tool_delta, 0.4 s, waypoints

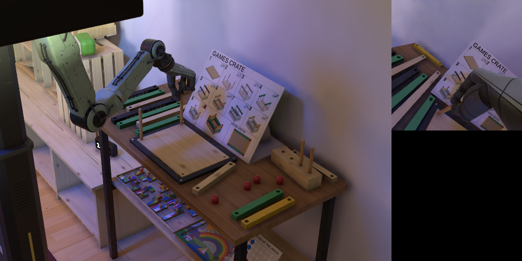R -56 1144 2132, 2 100 -2, 81 0 59, 0, tips 16 44 148, 26 60 150, 8 53 84, -13 50 74. Base. Camera 1289, 0 52 85, 100 0 0

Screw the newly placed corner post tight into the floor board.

R498500500500501500500t505499500i496507502m500500500r500500499
